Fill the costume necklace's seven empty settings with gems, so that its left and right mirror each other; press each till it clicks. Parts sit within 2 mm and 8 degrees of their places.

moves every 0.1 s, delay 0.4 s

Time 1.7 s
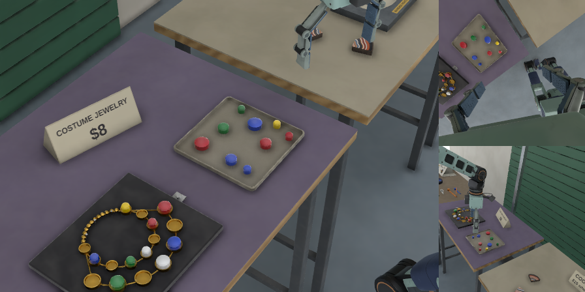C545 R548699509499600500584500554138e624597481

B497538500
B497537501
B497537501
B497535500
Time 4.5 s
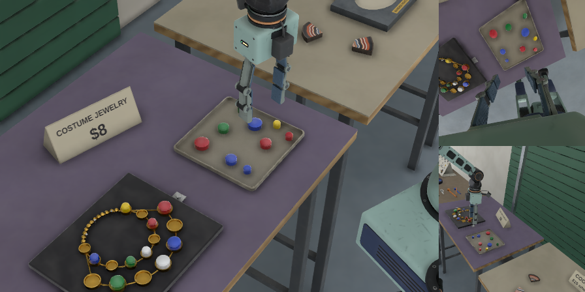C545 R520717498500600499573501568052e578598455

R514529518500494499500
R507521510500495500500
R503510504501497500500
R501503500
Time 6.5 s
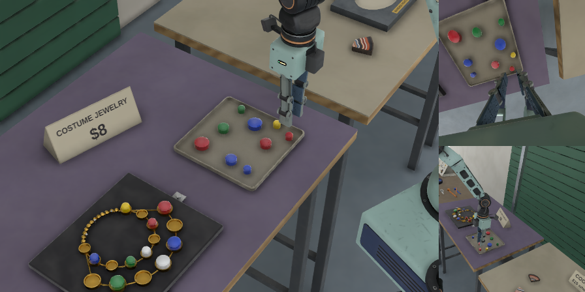C545 R534741516500600500560500580026e566606470

R500508500
R500506500
R500504500
hold
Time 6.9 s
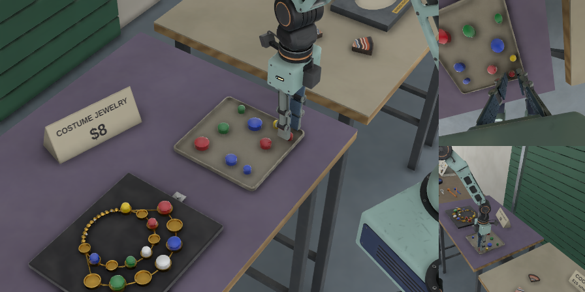C545 R533751517500600500560500580026e562610474

hold
R500500501500500500474
hold
R500500500
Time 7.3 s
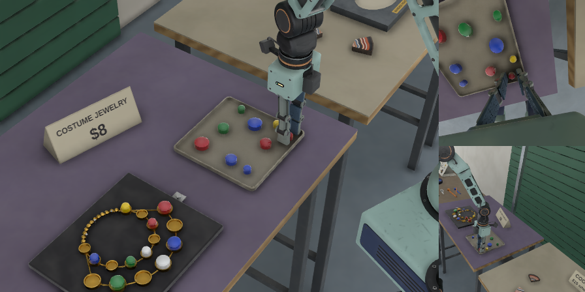C545 R534753517500600500560500580026e561611475

hold
hold
hold
hold
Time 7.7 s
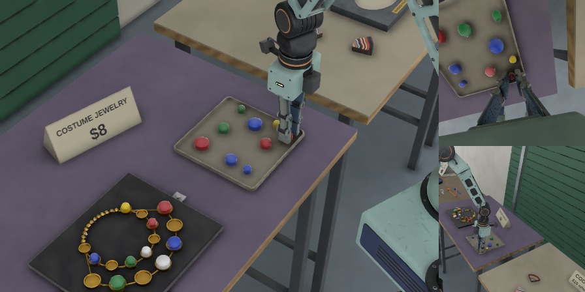C545 R534753517500600500560500580015e561611476

hold
R499492500
R497483497
R487477487
R476478476500499500500
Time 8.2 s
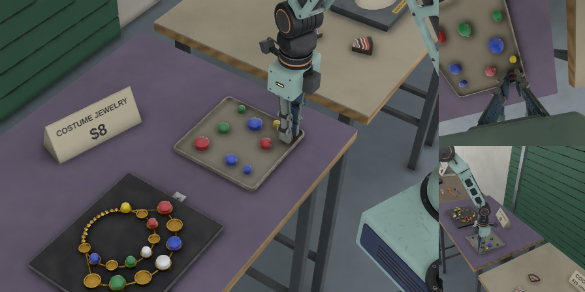C545 R534753517500600500560500580014e561611476

R467481469e497493473
R464486466e493496476
R463490464500499500500
R463492463
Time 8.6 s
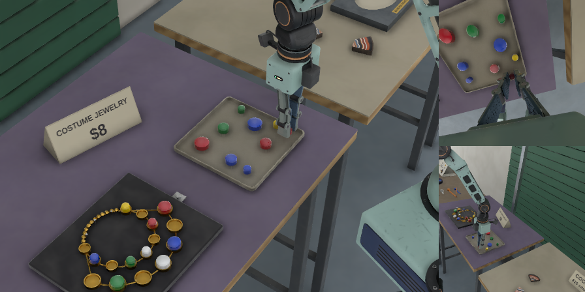C545 R530746513500600500560500580014e563607468

R463494464499499501500
R463496464
R462497463500498500500
R462498463500498500500
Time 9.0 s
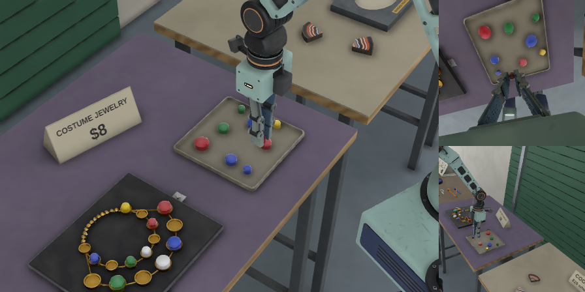C545 R514740497500600501559499581014e560606458

R462498463
R462499464499499501500
R462500464
R462501463500499501500
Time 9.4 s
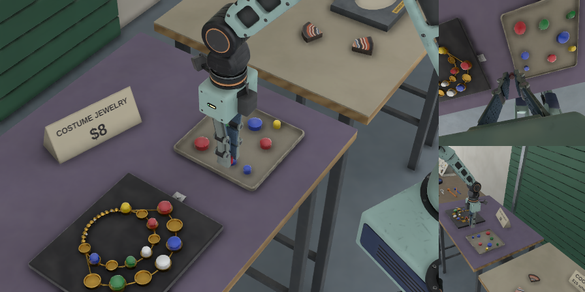C545 R496738478501600501557499582014e554608452

R462501463500498500500e480515481
R462501463
R461503463500499501500
R462504463500499501500
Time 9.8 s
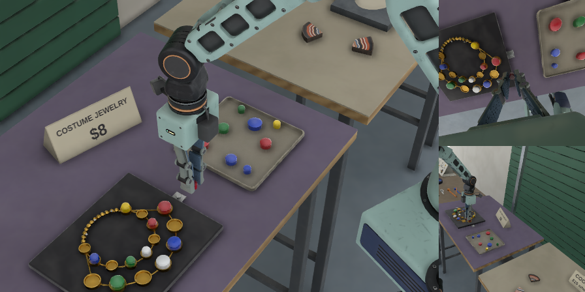C545 R480737461500600500556500583014e546613445

R464505465500499501500
R465506466500499501500
R474508475
R485508485499499501500
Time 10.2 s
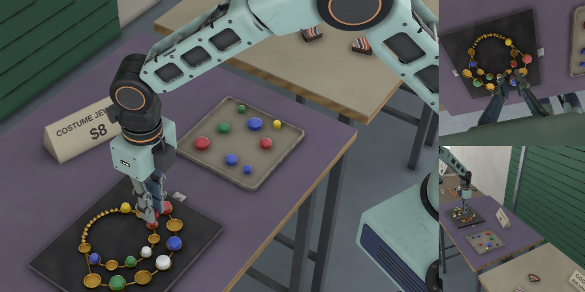C545 R466738446501600500555499584014e537621437

R493505493499499501500
hold
hold
hold
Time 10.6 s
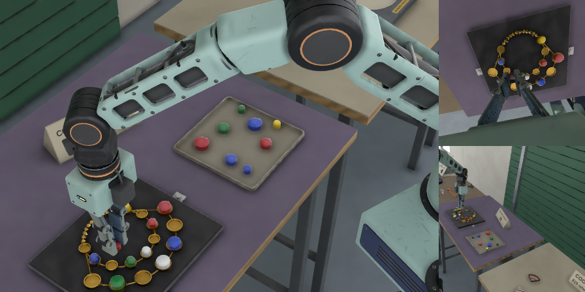C545 R453741433501600500554499584014e530630433

hold
R500506500
R501512500
R501513500
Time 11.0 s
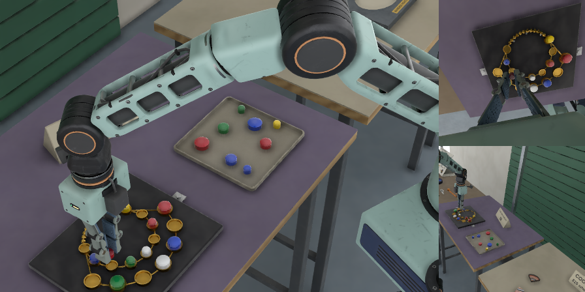C545 R452742432500600500553500585014e529631433

R500510500
R500508500
R500507500
R500508500
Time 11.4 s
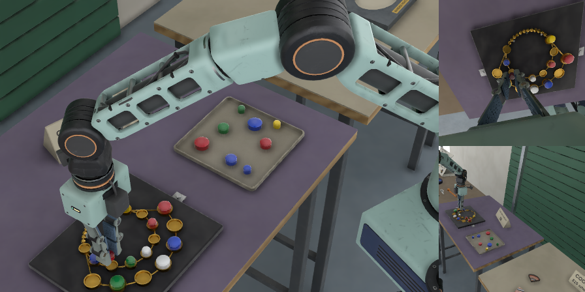C545 R452745432500600500553500585014e528632432

R500509499
R500510499
R500515500
R501516500
